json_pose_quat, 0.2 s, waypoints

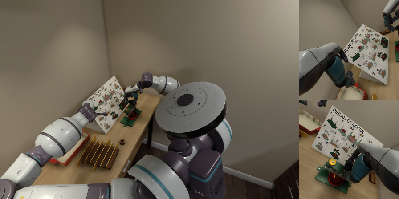R 693 -251 184, 2 0 -100, 93 38 2, 21, tips 22 30 153, 23 87 154, 9 56 79. L 730 80 233, 33 -7 -94, -84 43 -32, 23, tips 24 -28 133, 25 -89 136, 9 -54 93. Base. Camera -61 406 1011, 51 -59 -63, -73 -68 6
{"right": {"position": [0.693, -0.251, 0.184], "rotation": [0.006, 0.558, 0.830, 0.005], "gripper": 0.021, "thumb": [0.022, 0.030, 0.153], "index": [0.023, 0.087, 0.154], "middle": [0.009, 0.056, 0.079]}, "left": {"position": [0.730, 0.080, 0.233], "rotation": [0.124, -0.521, 0.836, -0.116], "gripper": 0.023, "thumb": [0.024, -0.028, 0.133], "index": [0.025, -0.089, 0.136], "middle": [0.009, -0.054, 0.093]}, "base": [0.000, 0.000, 0.000]}

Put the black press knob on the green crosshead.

{"right": {"gripper": 0.025, "thumb": [0.012, 0.028, 0.153], "index": [0.033, 0.089, 0.154], "middle": [0.009, 0.056, 0.082]}, "left": {"index": [0.025, -0.089, 0.135], "middle": [0.009, -0.055, 0.092]}}
